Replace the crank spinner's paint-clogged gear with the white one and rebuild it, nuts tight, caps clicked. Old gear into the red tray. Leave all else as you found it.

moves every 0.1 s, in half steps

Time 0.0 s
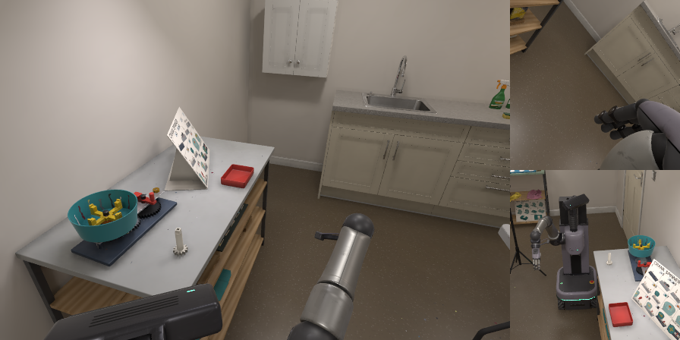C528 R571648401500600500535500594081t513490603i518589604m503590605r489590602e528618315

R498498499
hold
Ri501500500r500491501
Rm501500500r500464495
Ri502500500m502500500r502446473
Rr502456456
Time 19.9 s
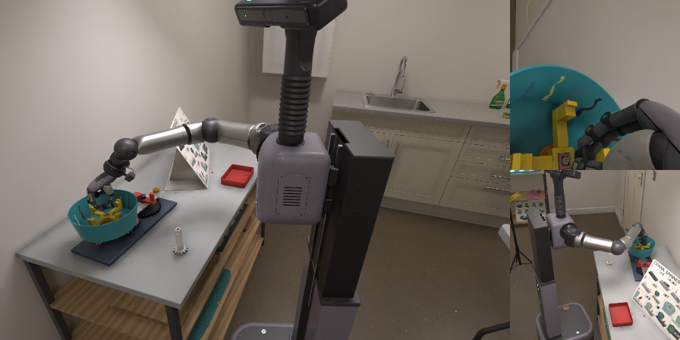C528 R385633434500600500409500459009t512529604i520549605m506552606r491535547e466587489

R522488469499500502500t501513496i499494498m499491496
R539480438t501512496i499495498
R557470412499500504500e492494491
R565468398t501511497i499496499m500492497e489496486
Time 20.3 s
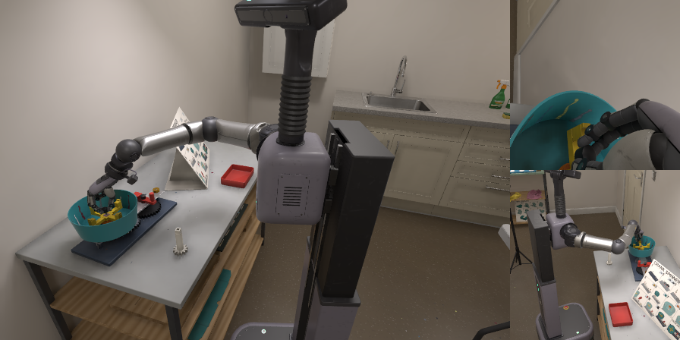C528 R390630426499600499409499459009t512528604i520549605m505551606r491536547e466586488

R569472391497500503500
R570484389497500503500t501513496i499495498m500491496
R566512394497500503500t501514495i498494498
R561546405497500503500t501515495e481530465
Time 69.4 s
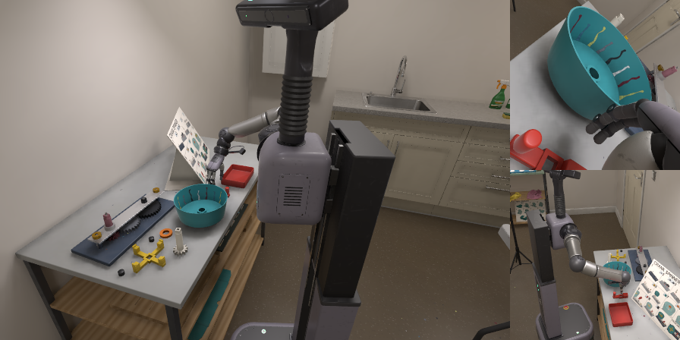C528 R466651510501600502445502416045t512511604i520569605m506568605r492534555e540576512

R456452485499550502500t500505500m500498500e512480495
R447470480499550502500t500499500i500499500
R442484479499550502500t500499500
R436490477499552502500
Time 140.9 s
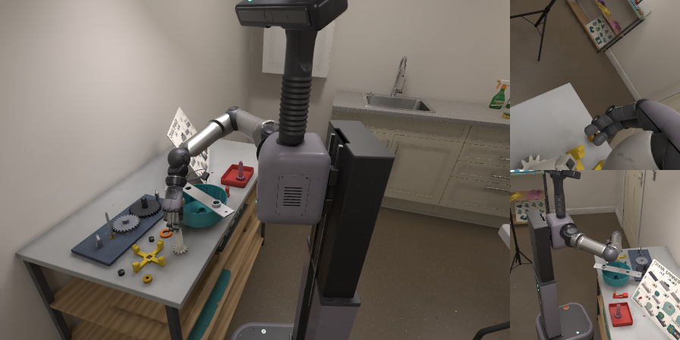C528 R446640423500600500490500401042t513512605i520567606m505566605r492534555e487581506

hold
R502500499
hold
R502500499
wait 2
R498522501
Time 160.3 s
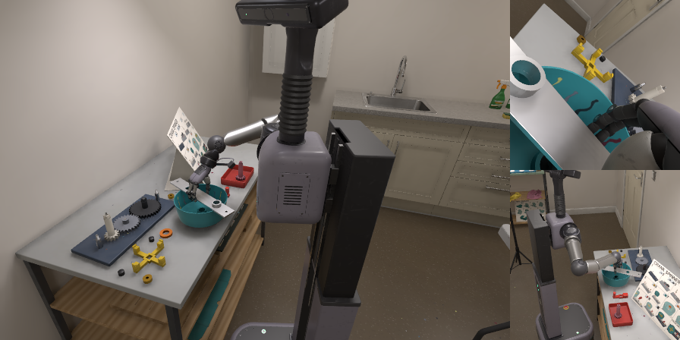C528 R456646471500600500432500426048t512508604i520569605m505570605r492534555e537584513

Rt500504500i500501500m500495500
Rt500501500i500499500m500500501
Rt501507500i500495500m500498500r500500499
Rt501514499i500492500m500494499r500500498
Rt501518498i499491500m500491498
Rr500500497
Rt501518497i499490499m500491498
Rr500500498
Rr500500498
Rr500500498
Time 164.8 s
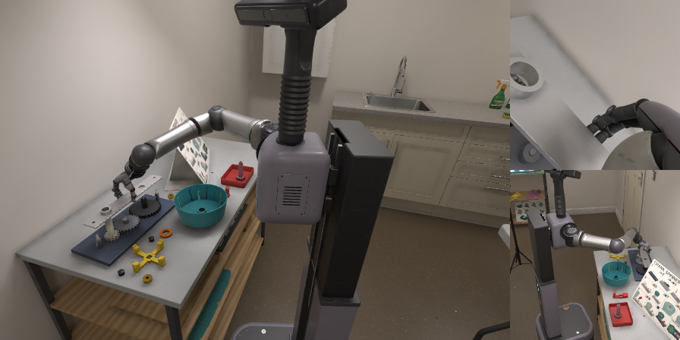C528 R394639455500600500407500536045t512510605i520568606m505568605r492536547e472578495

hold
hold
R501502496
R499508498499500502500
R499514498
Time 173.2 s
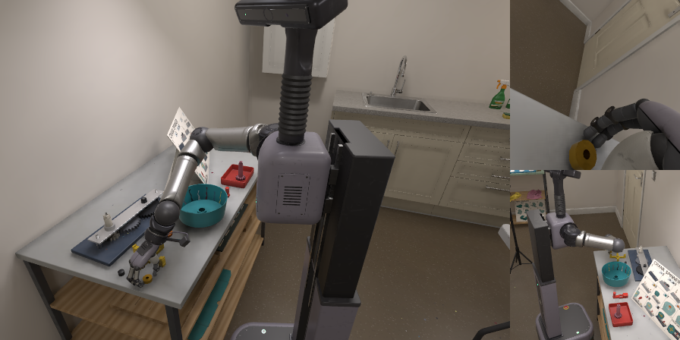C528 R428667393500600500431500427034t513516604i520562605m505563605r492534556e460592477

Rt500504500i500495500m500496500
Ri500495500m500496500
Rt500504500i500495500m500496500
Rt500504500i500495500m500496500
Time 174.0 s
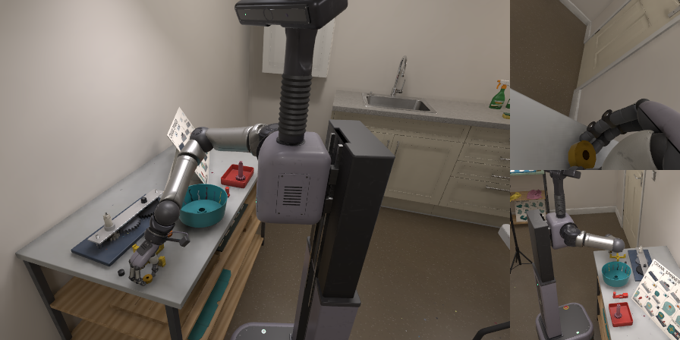C528 R428667393500600500431500427022t512520605i520555606m505554605r492534556e460592477

Rt501510498i499494499m500499499r500500498
Rt501512497m500498498r500500497
Rt501511498
Ri499494498m500497499r500500498
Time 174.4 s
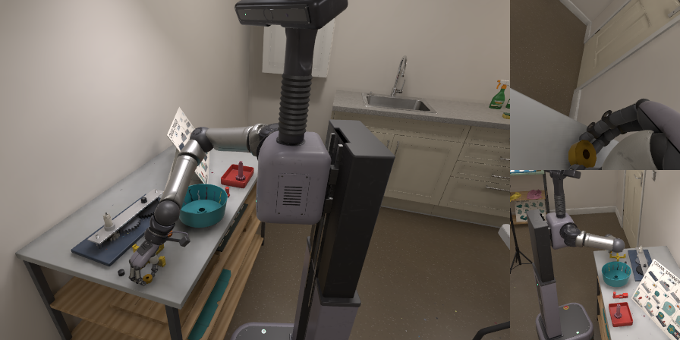C528 R428667393500600500431500427020t512522604i520554606m505554605r492534553e460592477

Ri499493498r500500498
Rm500496499r500500498
hold
Rt501511497r500500498
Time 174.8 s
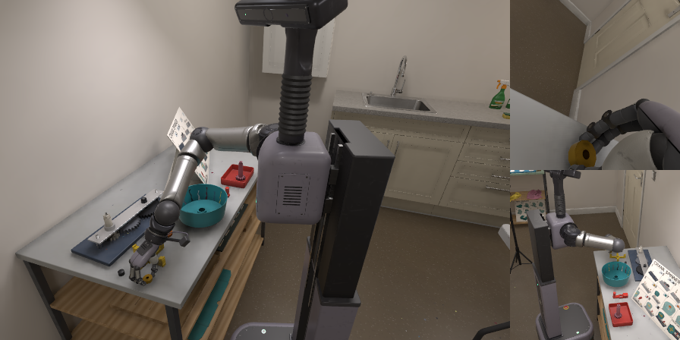C528 R428667393500600500431500427020t512522604i520554606m506554605r492534551e460592477

Ri499493498r500500498
R500486500r500500498
R498460499t502511497m499496498r500501498
R488430507500504500500e502462515
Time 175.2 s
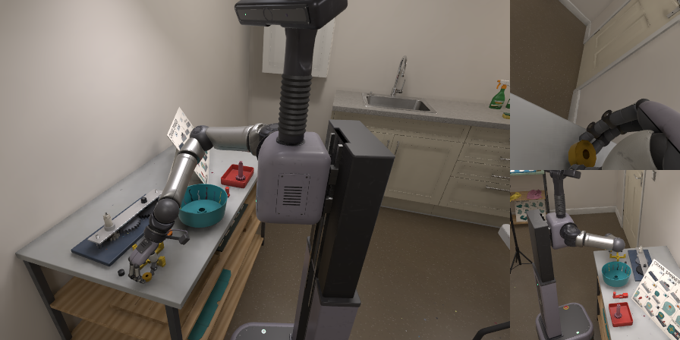C528 R428663393500600500431500427019t512522604i520554606m505554605r492534549e460591477

R470406516500508500500i499492498
R450404529500512500500t502512497r500501499
R427414543500514500500
R410430553500516500500
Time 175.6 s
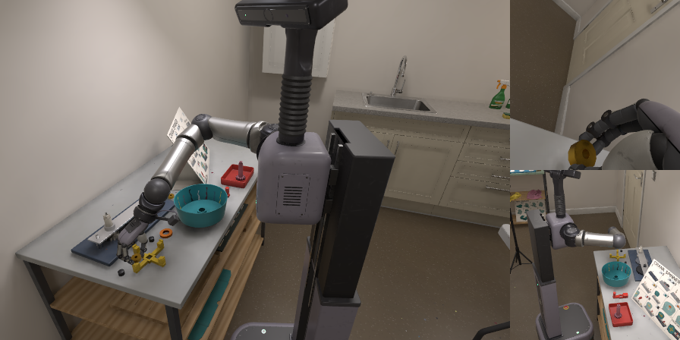C528 R419649398500600500427500432019t513522604i521554606m505554605r492535547e461581481

R399440560500516500500r499501499e510464515
R397444561500516500500t501513497i498491497e506474508
R396446563502516501500e503478503
R396446563502516501500e497484495
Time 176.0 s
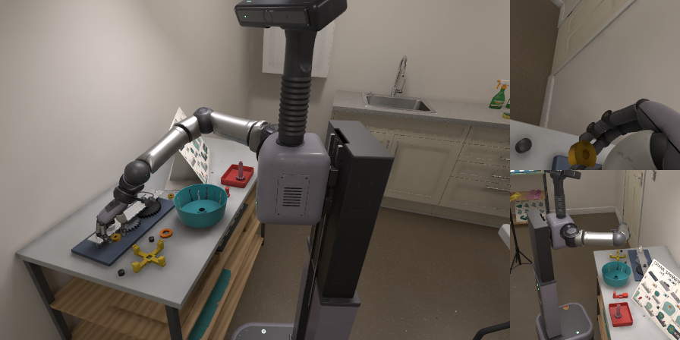C528 R402640409500600500421500439019t512522604i520554606m505554605r491536547e462576482

R396448563502516501500
R399464560499518502500
R402490557499518502500
R422522546499518502500
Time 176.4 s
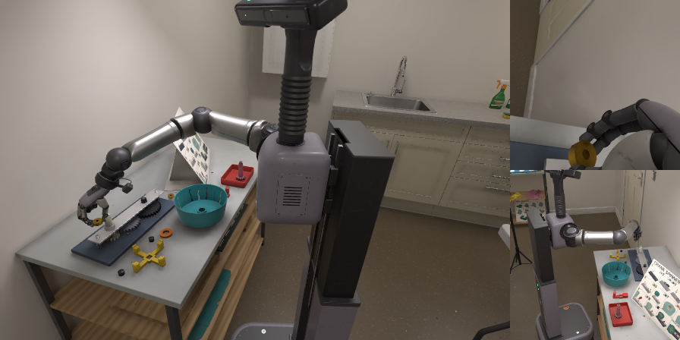C528 R385635419500600500415500447019t512522604i520554606m505554605r491536547e460575480

R449548531
R477552514502508501500
R493536504
hold
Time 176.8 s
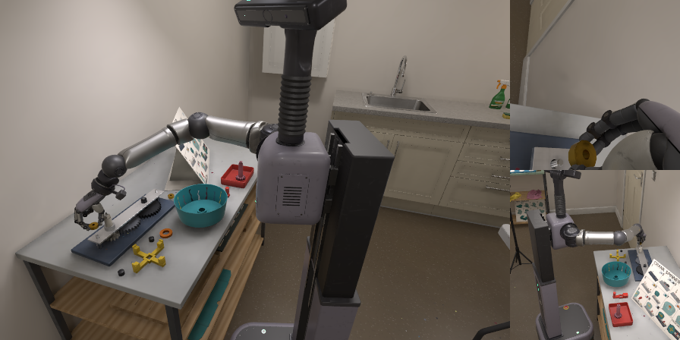C528 R380643422500600500413500451019t512522604i520554606m505554605r491536547e458579477

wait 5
R503496497
hold
hold
hold
R505508497498500499500
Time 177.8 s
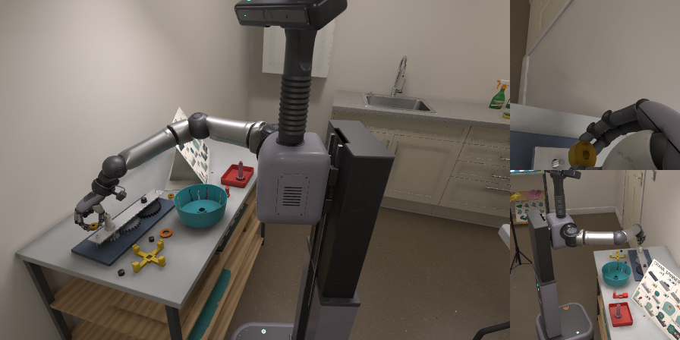C528 R381643422500600501413500451019t512522604i520554606m505554605r491536547e458579476

R505518497496500499500
R507528498494500498500e501524502
R504530499495500496500e500528500
R500526500
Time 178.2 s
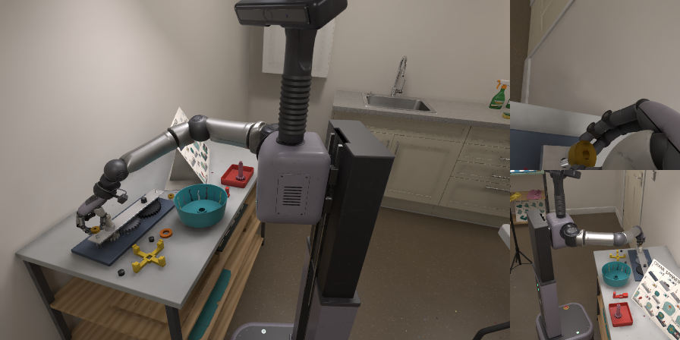C528 R381646421501600498413500451019t512522604i520554606m505554605r491536547e458582477

R498520499
R499510498
R501506496
hold
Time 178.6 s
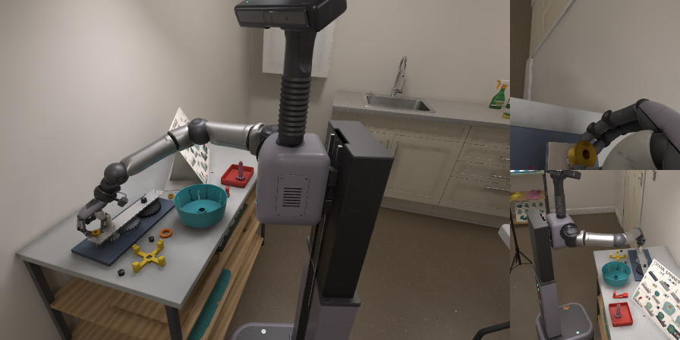C528 R381650422502600497413500451019t512522604i520554606m505554605r491536547e458584476

hold
R502500499
hold
hold
hold
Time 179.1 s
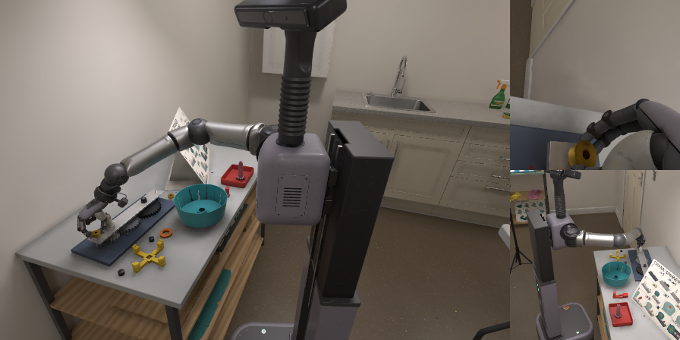C528 R381650422502600497413500451019t512522604i520554606m505554605r491536547e458584476

R503502497503500503500t504520494i498487496m500493498r500500501
R503504497505504504500t505527489i497484494m500490496
R503504497505530504500t504528489e497494495
R503502497504558501500t504528489i498482493m500489496
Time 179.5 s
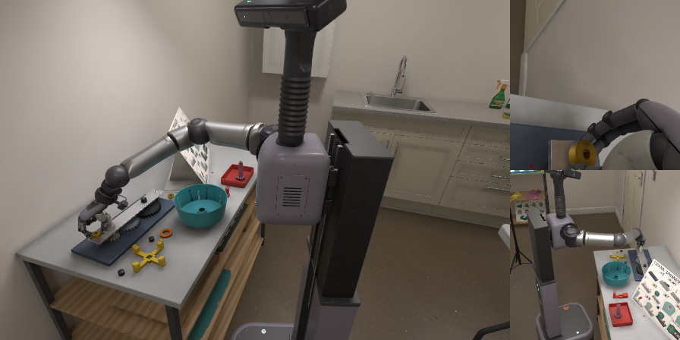C528 R381651422501600499411500454018t512523604i519554606m505553605r491536547e458583476

R503500497502586501500r500500499e490494478
R503500497502604501500m500489495
R503498497501598502500t504516495i497490497m500493497
R503498497501568502500t502501500i498500500m499499500r500500501
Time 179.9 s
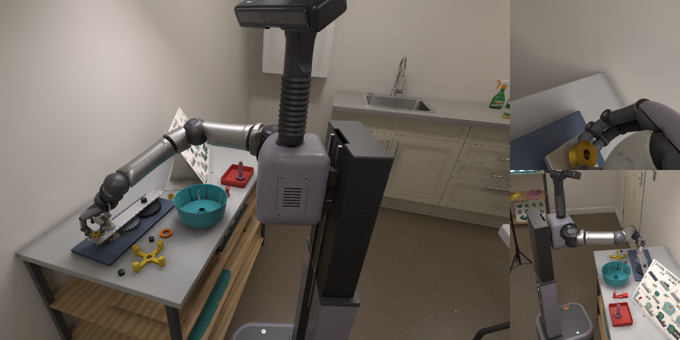C528 R381651422500600500400500509018t509523604i521553606m506554605r491536547e456582471

Rt502498500i499502500m499501500r500500501
Rt502497500i499503500m499502500
Rt502497500i499504500m500503500
Rt502494500i499508500m500507500r500499502
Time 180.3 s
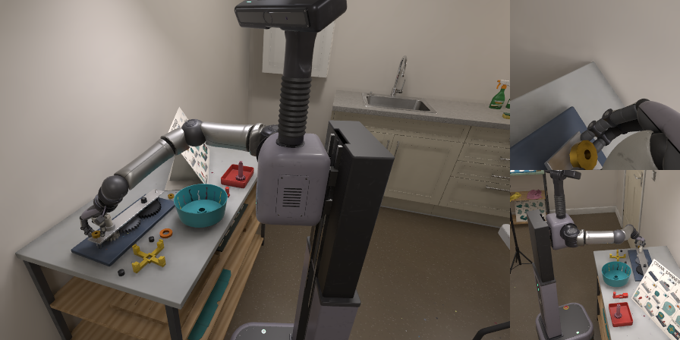C528 R381651422500600500402500518025t511520604i520557606m505557605r491536548e455582469

Rt501491500i500511500m501511500r500499504
Rt501493500m501508500r501498505
Ri500504500r501499505
Rm500501500
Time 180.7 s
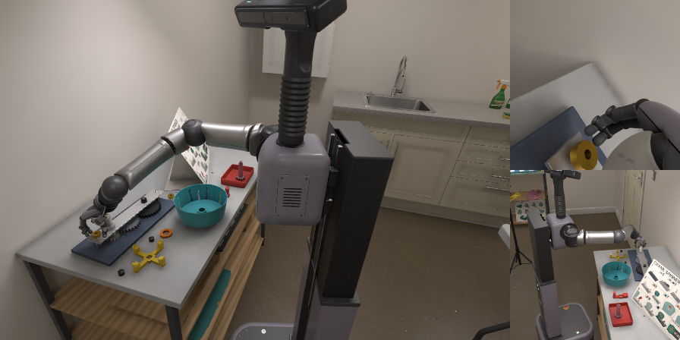C528 R381651422500600500402500518042t512512604i520567606m506566605r492534553e455582468

Rr500500503
hold
R495498496
R483498493500496500500
R470498487500494500500
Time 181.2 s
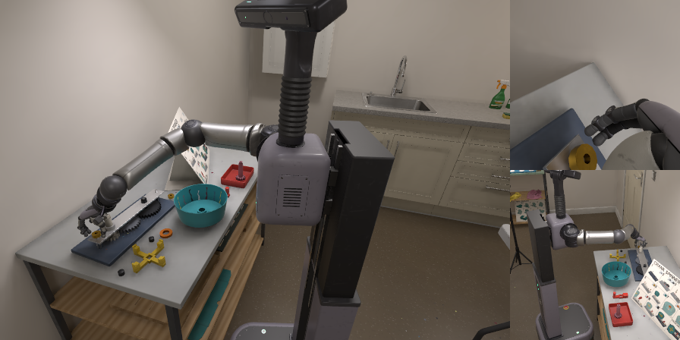C528 R380651421500600500402500518042t512512604i520566606m505566605r492534555e455582468

R460498480499492502500
R457498483499492502500
R455498497499492502500
R459498517500492500500t501506500
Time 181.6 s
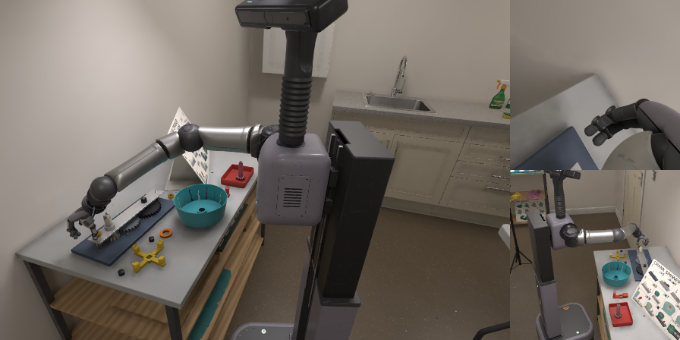C528 R373651419500600500401500513047t514507604i520566606m505566605r492534556e453584462

R473500536500492500500t499507500e504510507
R495500544500492500500t497508500e509506532
R520500545502492501500t494506500
R539502530502492501500t492501500
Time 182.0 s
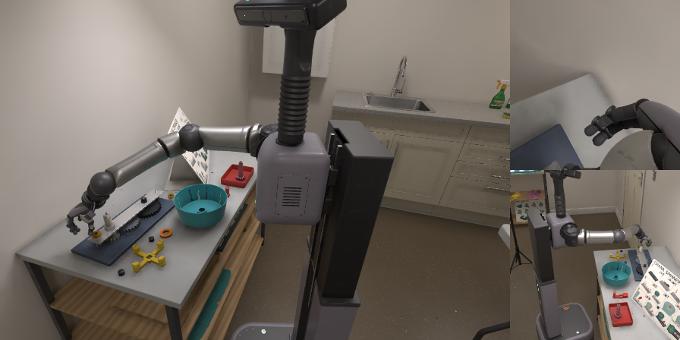C528 R371651425500600500400500509034t516520604i520566606m505566605r492534556e454585464

R550502506502492501500t492496500
R545502480500490500500t494492501
R529500457500490500500t498490501
R506500450500492500500t501490501
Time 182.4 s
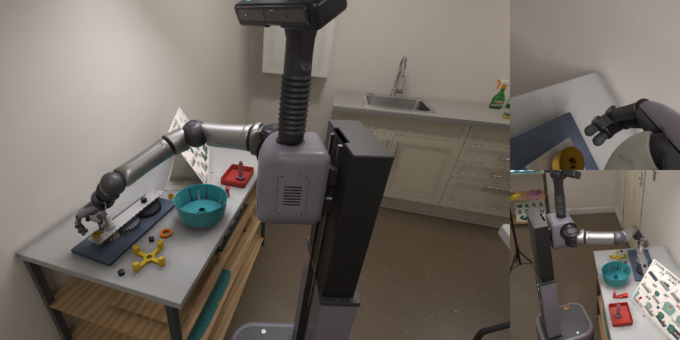C528 R377651424500600500400500504038t506516604i520566606m505566605r492534556e455583470

R483498451500492500500t505492501
R466498467500492500500t508497501
R457498490500492500500t510503501
R460500515500492500500t508510500
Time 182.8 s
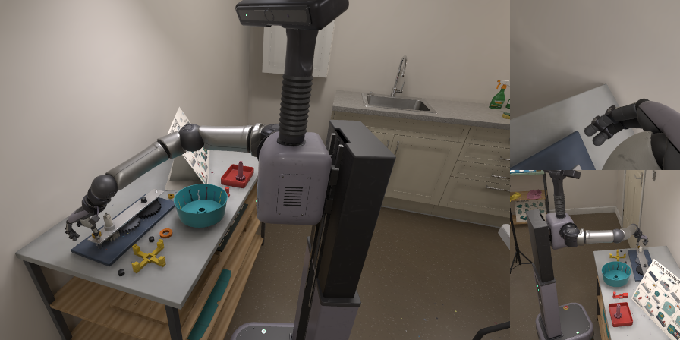C528 R373651418500600500400500499053t514500605i520566606m505566605r492534556e453584463

R475500536499492502500t504513500e505510512
R497500545499492502500t499514499e512504537
R523500544499492502500t494511499e515500554
R539500530500492500500t490505500
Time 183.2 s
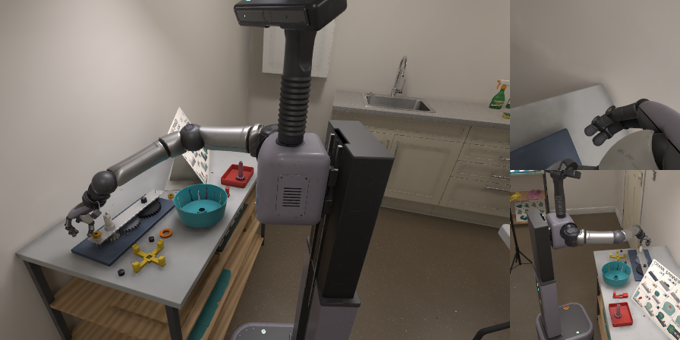C528 R371651423499600499400499495031t521522602i520566606m505566605r492534556e454585466

R548502506502490501500t490497501
R545502480502490499500t491490502
R531504457501490498500t495485502
R509502448501492498500t499483502
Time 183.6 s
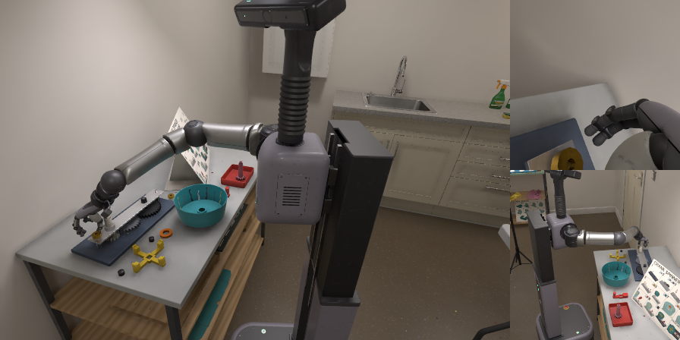C528 R377651423500600500400500490035t502518603i520566606m505566605r492534556e456584471

R486502450500492500500t505484502
R467500463500492500500t511492502
R458500488499492502500t514501502
R461500513499492502500t513509501
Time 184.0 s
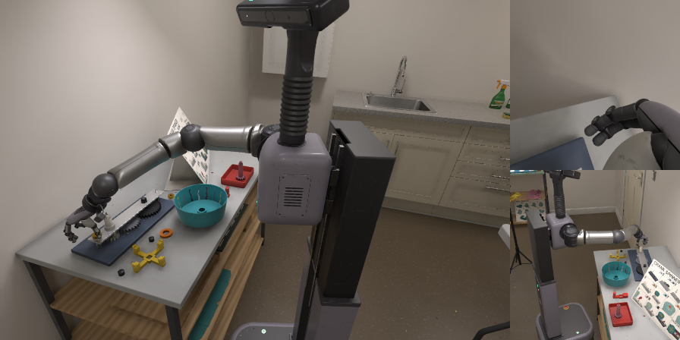C528 R373651417500600500401500485056t514497604i520566606m505566605r492534556e454585464

R475500536499492502500t507514500
R499500546500492500500t500516500
R523500544500492500500t496514500e516498551
R539502532502492501500t491510500e521494556
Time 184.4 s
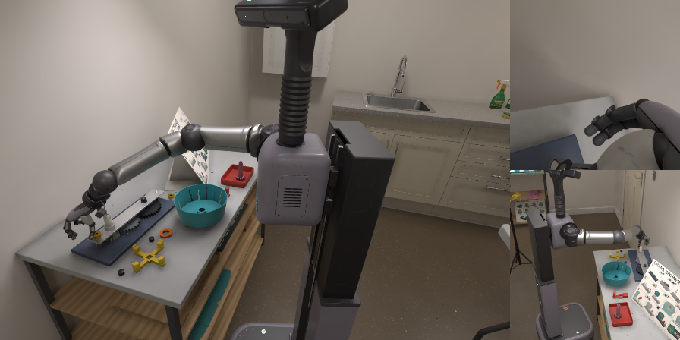C528 R372651421500600499402500481035t531518603i520566606m505566605r492534556e454585466

R544502513502490501500t487502501e514498544
R540502493502490501500t484494502
R528502475502490499500t482486504
R507502469502490499500t481481504
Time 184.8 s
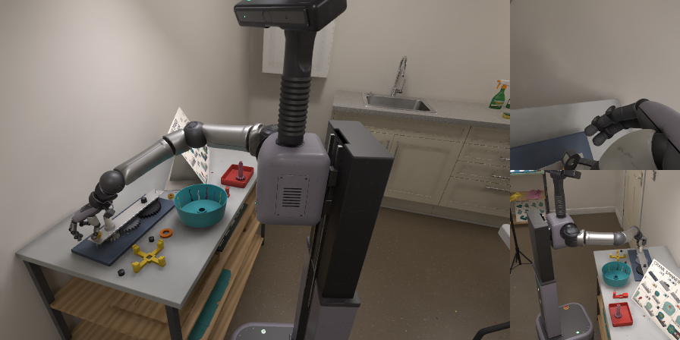C528 R377651419499600500403499477031t522523603i520566606m505566605r492534556e456585471

R484504470501490498500t481480502
R466504482500490500500t481486499
R459502505500492500500t484491498
R465502527502492501500
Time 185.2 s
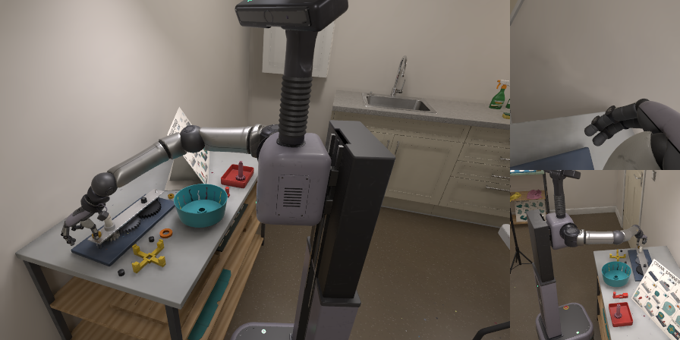C528 R373652415500600499404500472054t512500604i520566606m505566605r492534556e454586465

R478500546501492502500t487505498
R498500556501490502500t485510498
R517502555502490501500t481513498
R531502544502490501500t478513498
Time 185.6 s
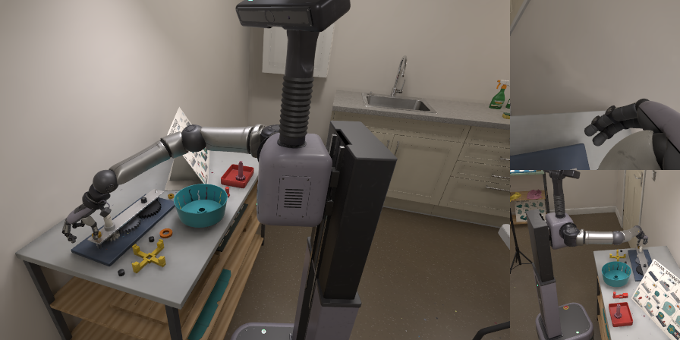C528 R374651418500600499405500468046t525508604i520566606m505566605r492534556e455586467

R538504526502490501500t475511498e516498546
R532504505502490501500t472506498
R515502484502488501500t472506497
R494502465500488500500t482510496
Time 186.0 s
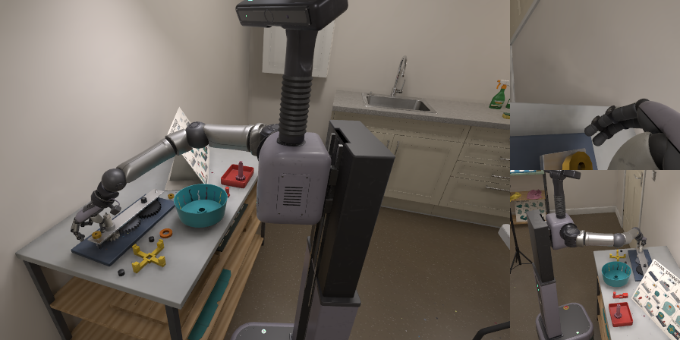C528 R378652420500600500407499464041t497513602i520566606m505566605r492534556e457586472

R476502460500488500500
R464498473500490500500t500507500
R459496492500490500500t508510502
R467498513500492500500t515510504
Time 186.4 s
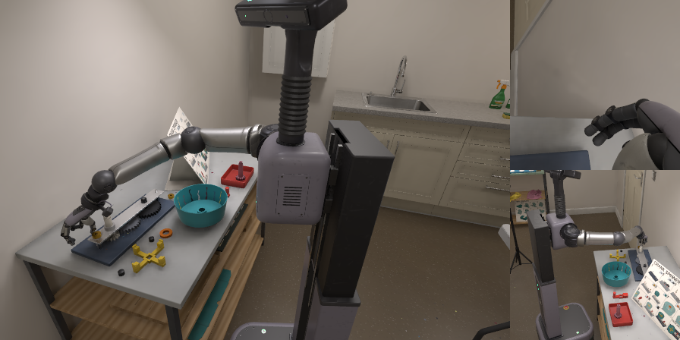C528 R372652416500600500409500458038t494516601i520566606m505566605r492534556e454588465

R487500532500492500500t516506503
R509498542499492502500t515497503
R530498534499492502500t511494502
R547498518500492500500t507494501e521492556
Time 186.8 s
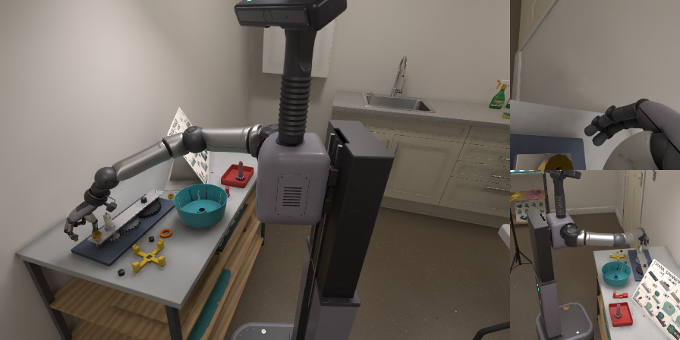C528 R373652422499600500411499454038t510516604i520566606m505566605r492534556e455588468

R558498502500492500500t504495501e522488554
R554498493t504496500e517494542
R538496492500496500500t504496500e511494526
R518498495t501499500
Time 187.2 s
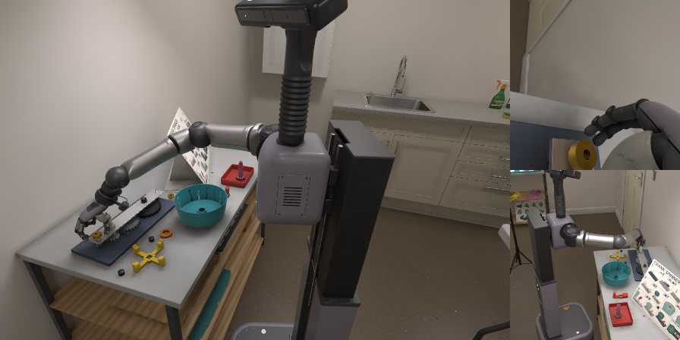C528 R381652422499600500413499451043t513511605i520566606m505566605r492534556e458587476

Rt499500500
Rt499501500
hold
hold
R495496488
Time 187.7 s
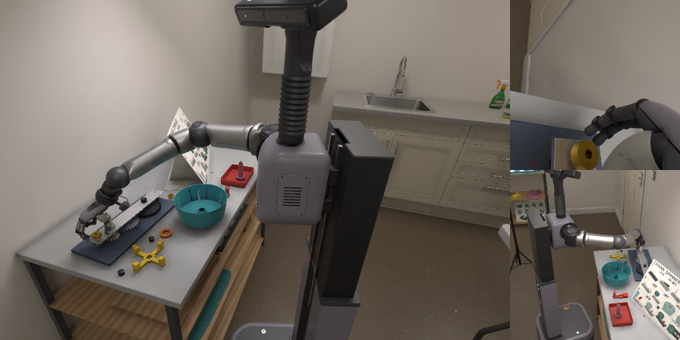C528 R381652422500600500413500451042t513511605i520566606m505566605r492534556e459587476

R488496478
R483496464
R481498459
R473498463
